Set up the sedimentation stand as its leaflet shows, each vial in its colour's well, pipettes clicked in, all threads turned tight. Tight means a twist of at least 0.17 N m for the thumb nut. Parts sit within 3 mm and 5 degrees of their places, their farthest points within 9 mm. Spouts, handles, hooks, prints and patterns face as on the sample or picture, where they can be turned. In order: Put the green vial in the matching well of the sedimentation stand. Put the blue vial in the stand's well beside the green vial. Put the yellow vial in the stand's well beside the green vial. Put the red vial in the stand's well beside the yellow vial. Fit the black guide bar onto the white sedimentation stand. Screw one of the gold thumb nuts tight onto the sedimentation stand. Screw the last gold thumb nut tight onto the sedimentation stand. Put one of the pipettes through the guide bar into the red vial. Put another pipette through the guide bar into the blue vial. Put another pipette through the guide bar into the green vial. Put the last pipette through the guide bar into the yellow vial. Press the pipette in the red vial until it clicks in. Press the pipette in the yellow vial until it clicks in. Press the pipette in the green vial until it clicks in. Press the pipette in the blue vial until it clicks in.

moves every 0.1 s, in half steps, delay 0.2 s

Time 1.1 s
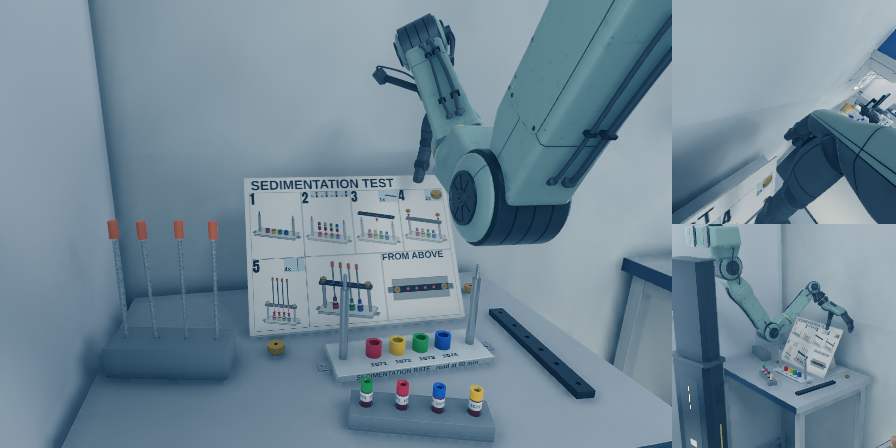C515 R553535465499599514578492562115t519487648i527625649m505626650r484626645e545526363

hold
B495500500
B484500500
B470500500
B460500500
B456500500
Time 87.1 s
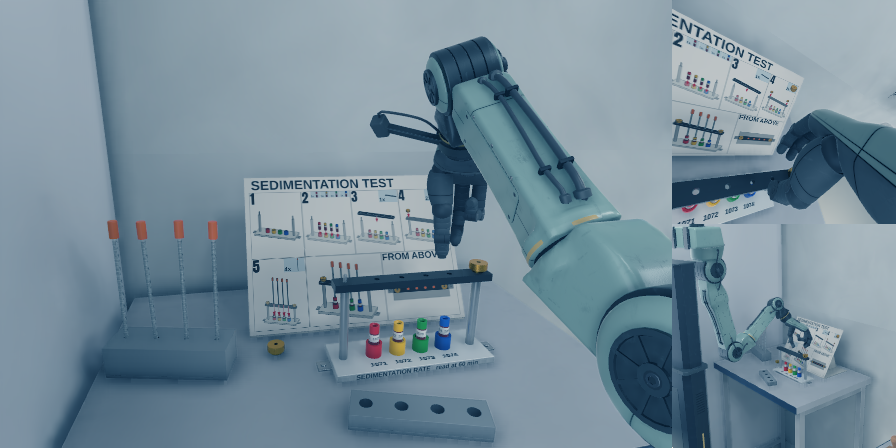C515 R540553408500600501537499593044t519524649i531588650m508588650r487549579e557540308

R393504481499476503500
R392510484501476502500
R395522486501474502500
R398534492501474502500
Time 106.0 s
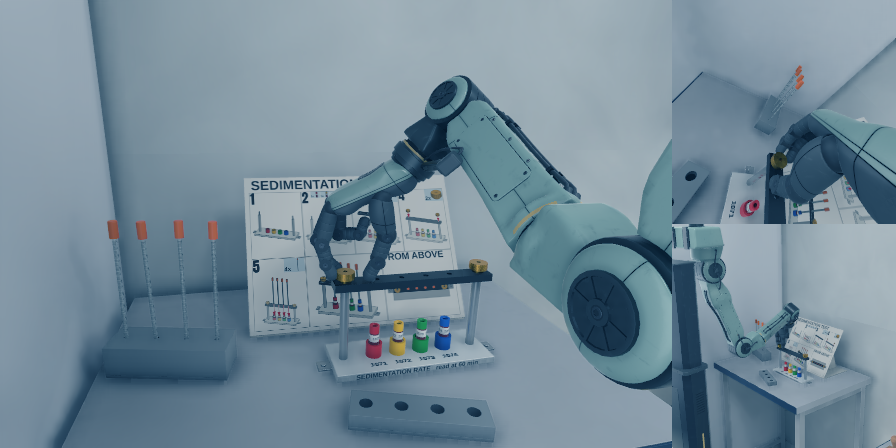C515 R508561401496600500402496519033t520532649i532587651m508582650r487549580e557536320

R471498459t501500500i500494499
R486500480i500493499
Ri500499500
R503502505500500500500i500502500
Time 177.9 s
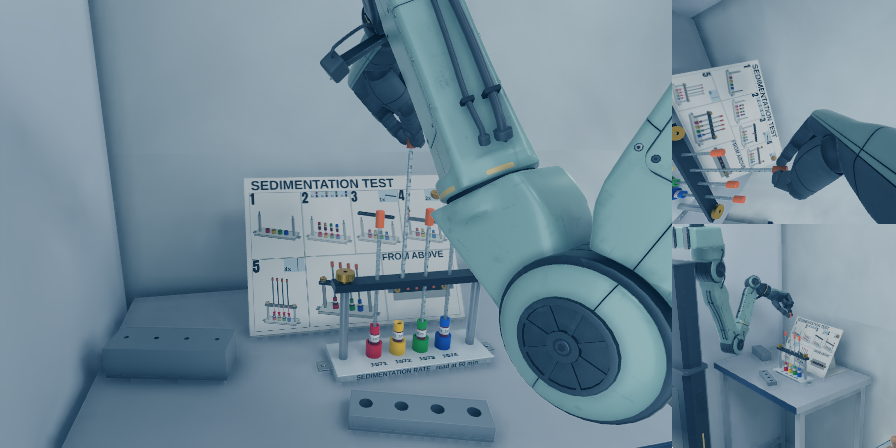C515 R525515403553577535458488590001t519540648i522566650m508554576r486548569e544536314

R499590498
R500582500
R500564500
R500544500
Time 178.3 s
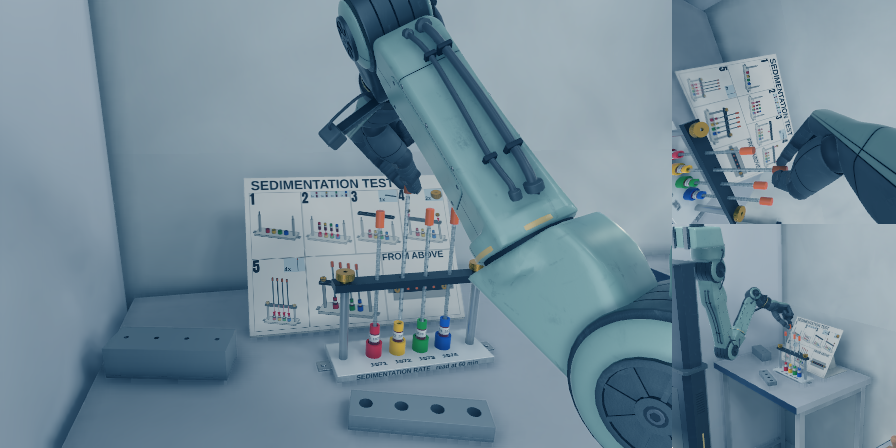C515 R525532403553577534458489590001t519540648i522566650m508554576r486548569e551540303

R500520500
hold
hold
R500502500
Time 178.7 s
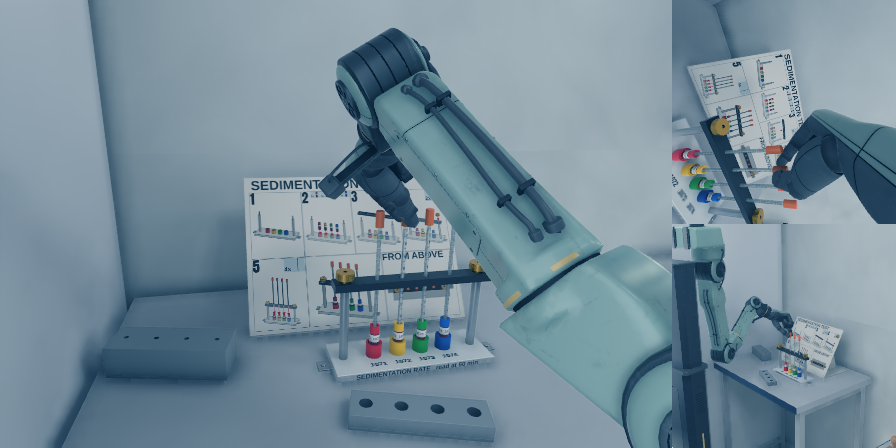C515 R525542403553577535458489590001t519540648i522566650m508554576r486548569e555541298

Rt501508498i501493498r500499500
Rt500503499i500498499
R500502500t500499500i500500499r500501500
Ri500501500r500501500
Rt501499500
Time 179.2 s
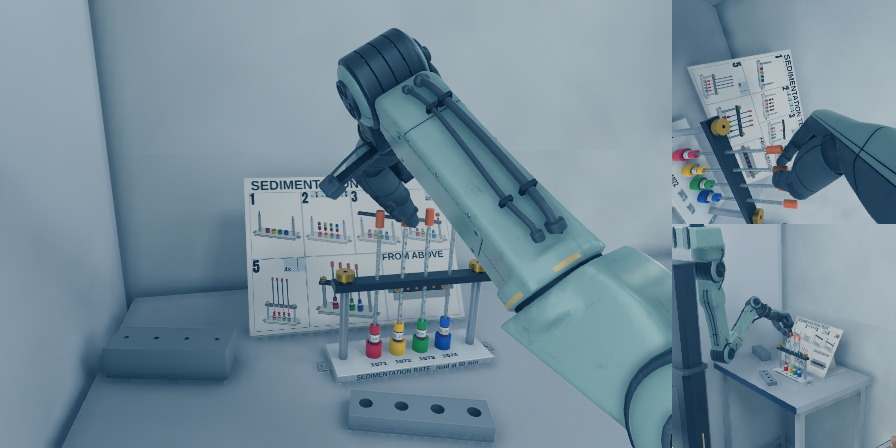C515 R525542403553577535458488590002t518539648i522567651m508554576r486548569e555541298

Rt501499500i500501500
Rt501497500i500502500
R500498500t500494500i499508500m500499503r500500503
R500494500t500491500i498512500m500500505r500500506
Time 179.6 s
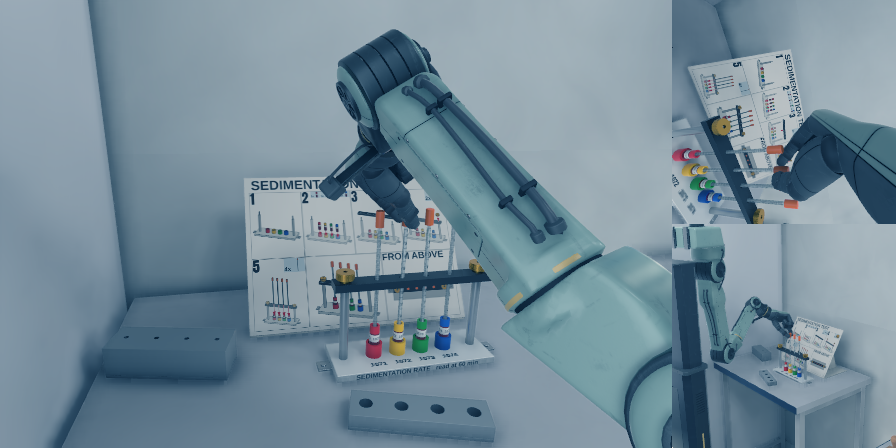C515 R524542403553577535458488590004t519537648i522568650m508554576r486549569e555541298

R500482500t501494500m500497507r500499507
R500470500m500499508r500500506
R498464496495500509500t501501500r500500504
R496466493490500520500t500502500m500502504
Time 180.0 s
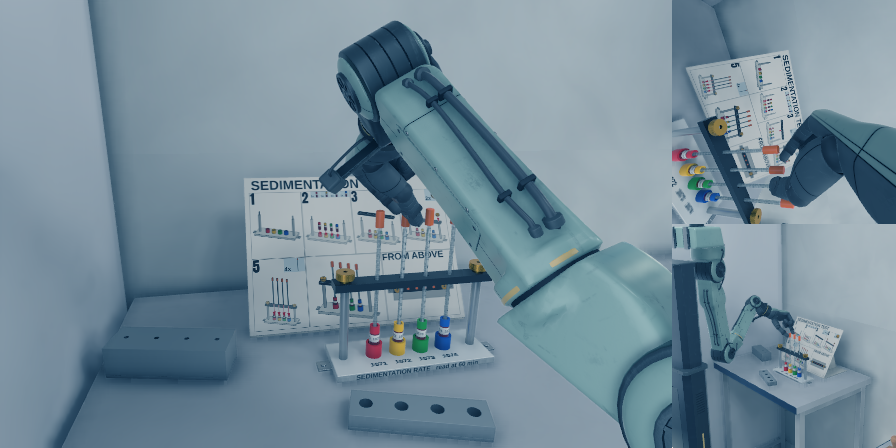C515 R525539403553577535458488590017t519529648i520579650m508552583r486548576e555541299

R496474493488502526500m500500503
R496486491485502529500m500500503r500500501
R496490491484502532500
R497492490486502531500
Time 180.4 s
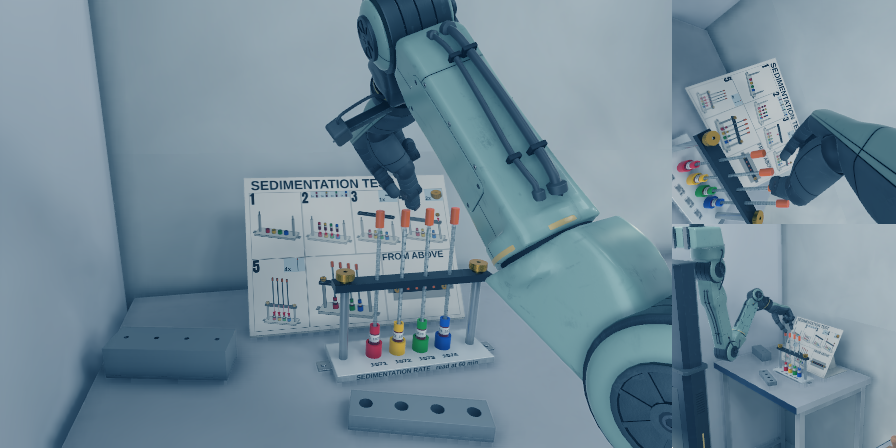C515 R523534401540587529460489591016t520531648i520581651m508552588r486548579e552540304

R499492489486502531500
R499492489487502533500
R497494490487502533500
R497498490486502531500
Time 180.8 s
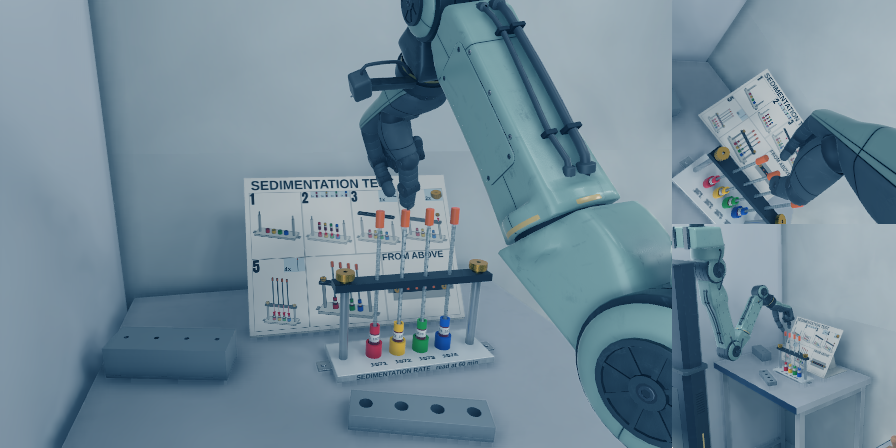C515 R521532399518597519464489593016t520531648i520580651m508552590r486548580e553540307

R496502491489502528500
R496506493492500524500
R497510495493500517500
R498516496495502512500
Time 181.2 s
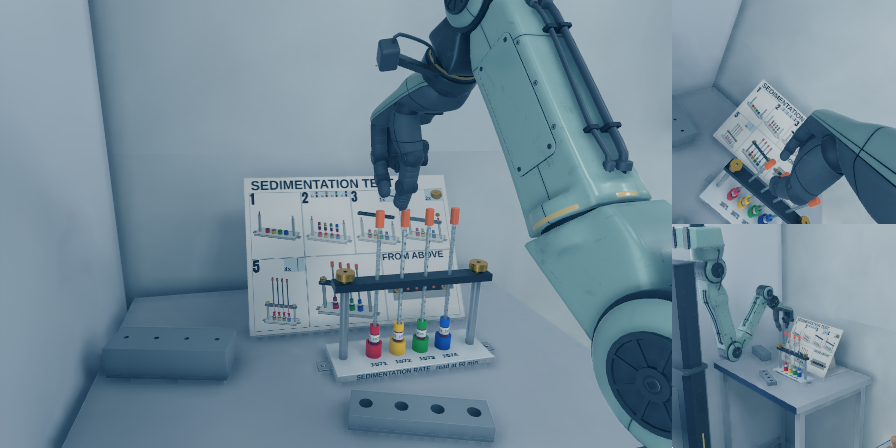C515 R520532396496599510468489594016t520531648i520580651m508552590r486548580e556540308

R499520498
R500524500
R500526500
R501528497
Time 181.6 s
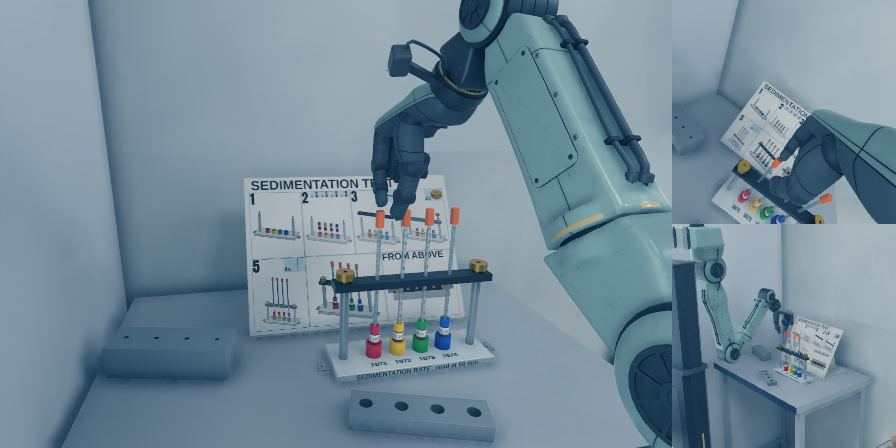C515 R519536396488599507469490594016t520531648i520581651m508552590r486548580e558540305

R501528497
Ri500501500
R501526502
hold
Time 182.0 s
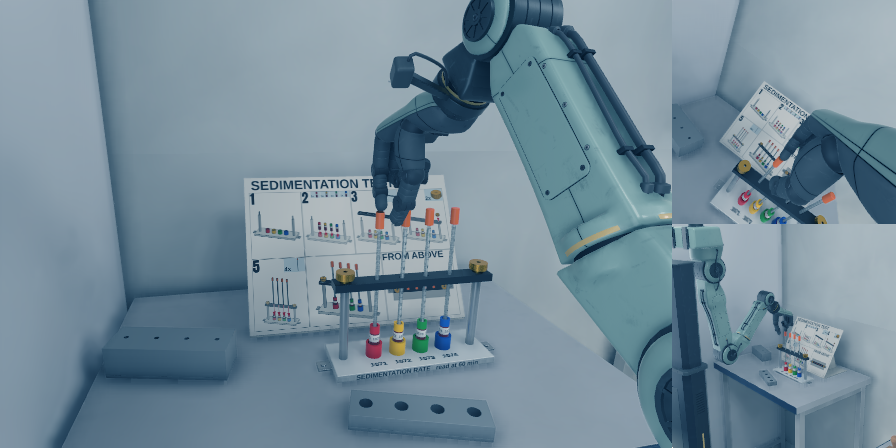C515 R519537395487599510469487594016t520531648i520581650m508552590r486548580e559541302

hold
R500506500
R503490501i500499500
R517480507
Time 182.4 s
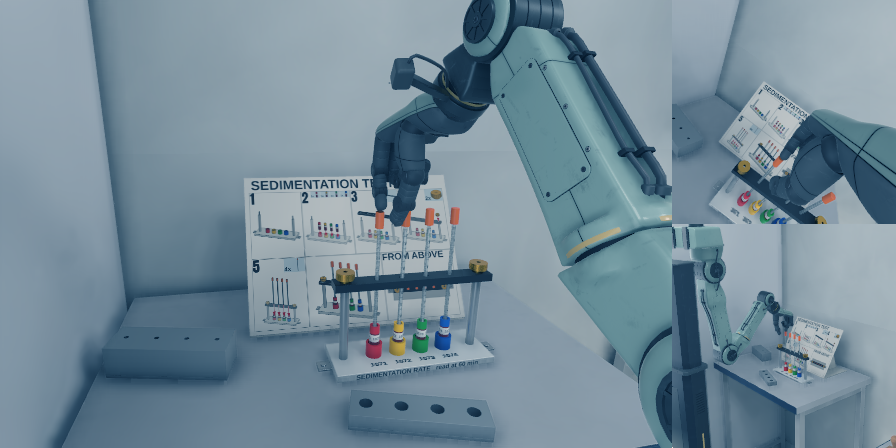C515 R519537395487599510469487594016t520531648i520581650m508552590r486548580e560541301

R534478510
R544490508
R543506506
R525516506
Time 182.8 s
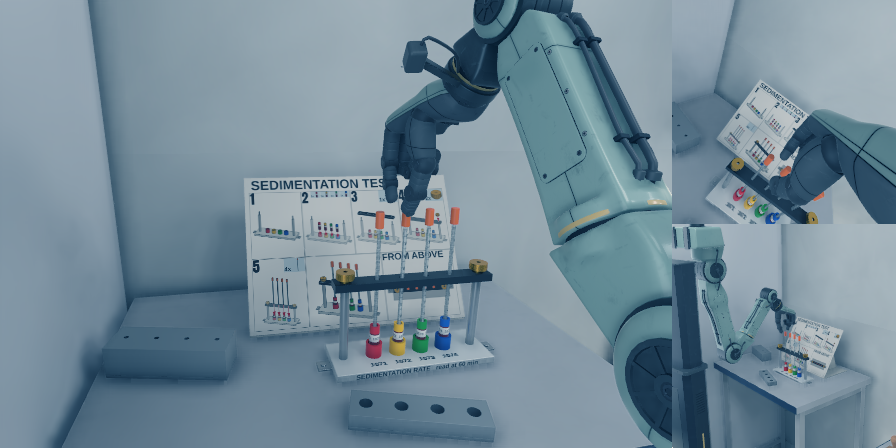C515 R524534397488599507469489594016t520531648i520581650m508552590r486548580e559540306

R506520504
R498524501
R499526498
R501528497
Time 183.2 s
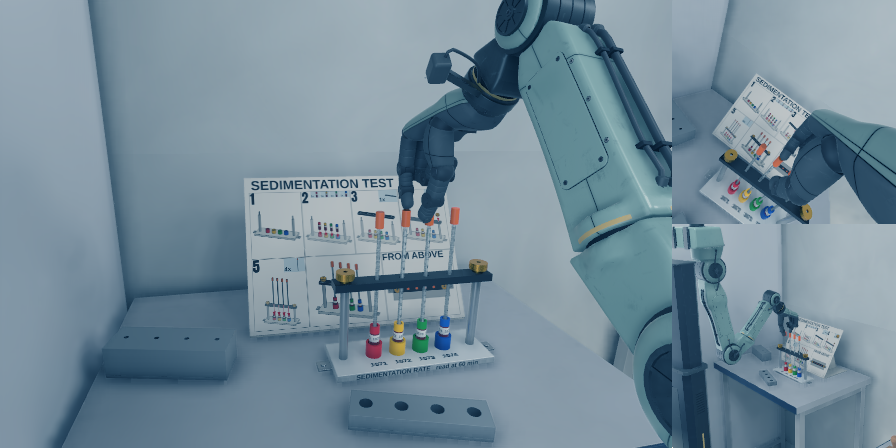C515 R529536398488599507469489594016t520531648i520580650m508552590r486548580e561541304

Ri499501501
hold
hold
hold
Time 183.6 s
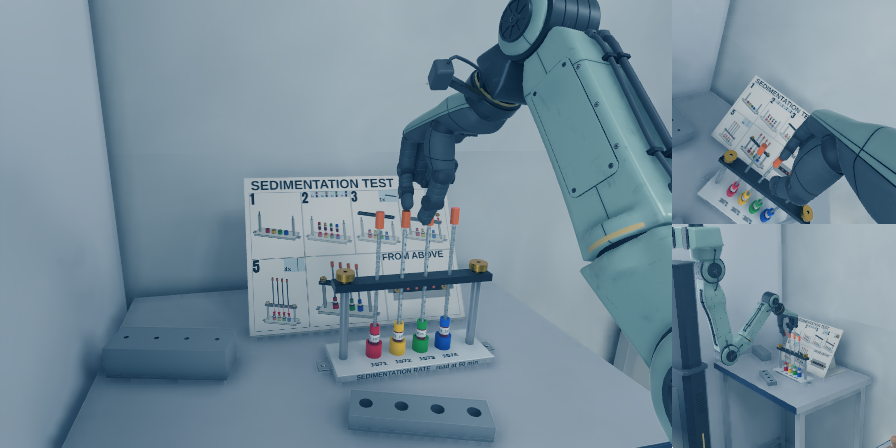C515 R529537398487599510469487594016t520531648i520581649m508552590r486548580e561541302

R500506500
R503490501i500501501
R517482507
R536478509i500499500
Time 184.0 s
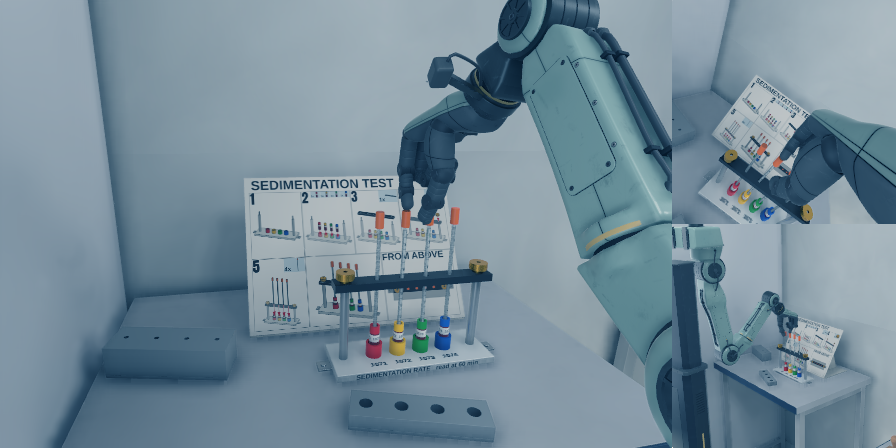C515 R529537397487599509469488594016t520531648i520581650m508552590r486548580e561541302

R544490508
R541504507
R525516506
R506522504
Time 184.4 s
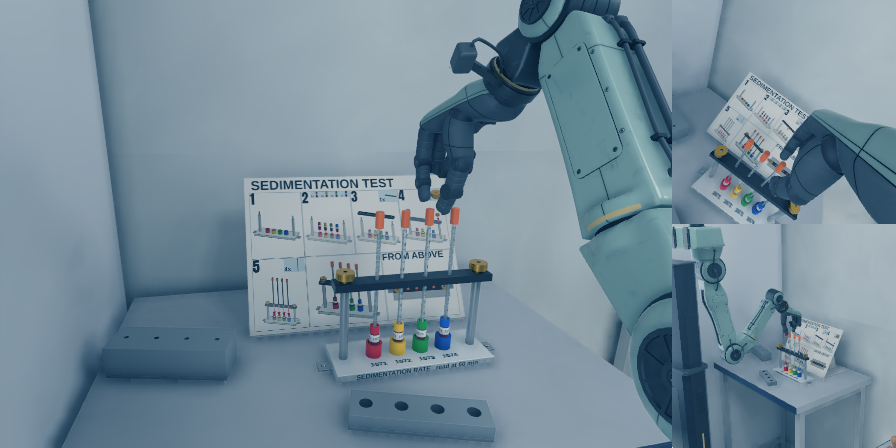C515 R536534399488599507469490594016t520531648i520581650m508552590r486548580e562540307

R498526501
R499528498
R501528497
hold
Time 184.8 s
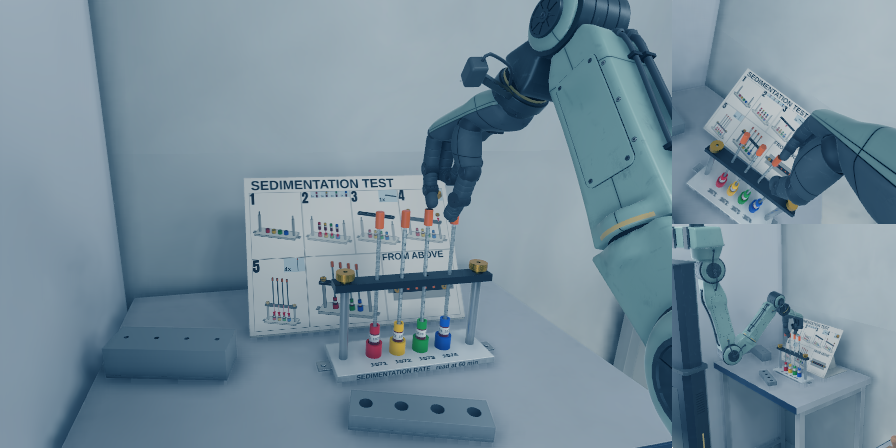C515 R538537400488599508469488594016t520531648i520581650m508552590r486548580e563541304

hold
hold
hold
R499508498
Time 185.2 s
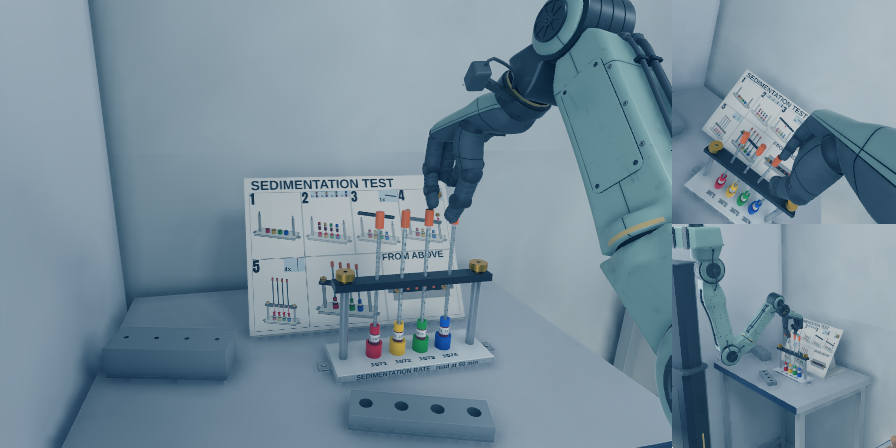C515 R538537400487599510469486594016t520531648i520581650m508552590r486548580e563541303

R502490499
R517482507
R534478510
R542492508
